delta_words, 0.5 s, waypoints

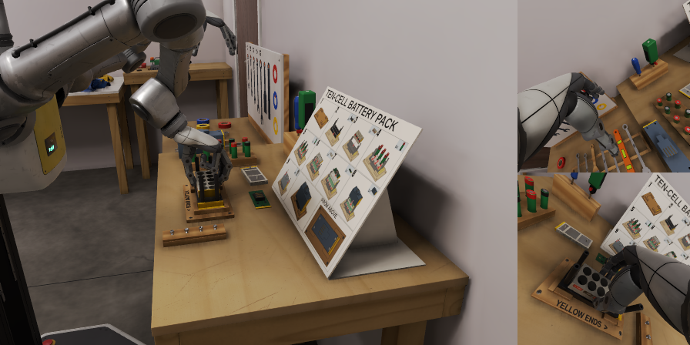R -138 387 954, 0 100 1, 98 0 19, 45, tips 13 19 134, 25 81 136, 7 81 135, -11 47 60. L -151 123 1405, 0 100 0, -98 0 -21, 104, tips 9 10 133, 25 -112 135, 6 -113 135, -11 -113 131. Base. Camera 448, -1 36 93, 100 2 0

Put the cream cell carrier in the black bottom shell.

R right 1 down 1 tipaway 0 close 16t501513498i499493499m500494499r500500500 L right 0 tipaway 0 B500500500
